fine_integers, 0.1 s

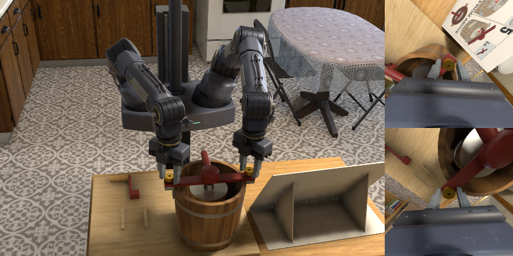R 646 -88 239, -1 0 -100, 62 78 0, 38. L 644 153 241, 0 0 -100, 79 61 0, 38. Base. Camera 1669 -175 1045, -84 13 -53, 14 99 2
64643,-8797,23875,-10300,-29622,26,3832,64424,15266,24097,-13891,-28175,81,3832,0,0,0

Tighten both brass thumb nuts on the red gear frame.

64585,-8749,23899,-2828,-31229,48,32,64439,15175,24119,-6658,-30678,-47,32,3,15,3
